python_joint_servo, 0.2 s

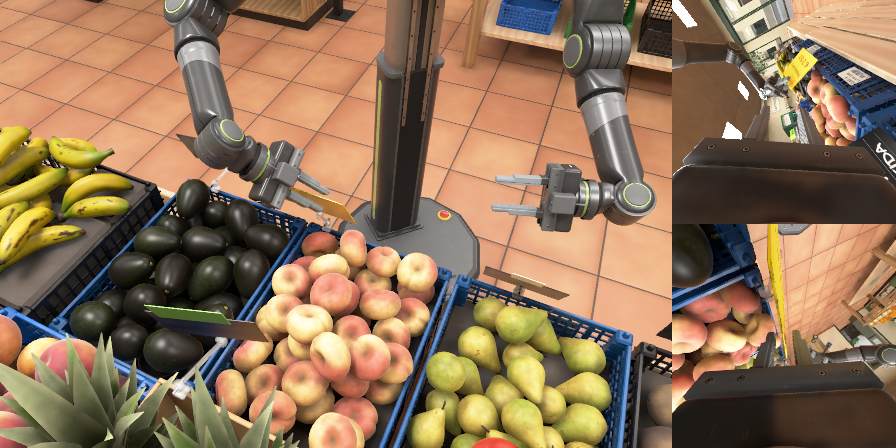R joints -18 54 94 104 -69 -53, 331 -397 228, 21 70 -68, -63 63 46, 24. L joints 39 -9 30 78 -101 -53, 458 -99 255, -48 -87 -4, 44 -20 -87, 40. Torso joints 888. Camera 941 -562 880, -63 20 -75, 33 94 -2
right.servo_j([-0.319, 0.945, 1.632, 1.807, -1.200, -0.931])
right.gripper.move(0.024)
left.servo_j([0.676, -0.157, 0.518, 1.363, -1.760, -0.923])
left.gripper.move(0.040)
torso.move(0.888)

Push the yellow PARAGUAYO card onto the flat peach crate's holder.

right.servo_j([-0.336, 1.000, 1.633, 1.867, -1.188, -0.949])
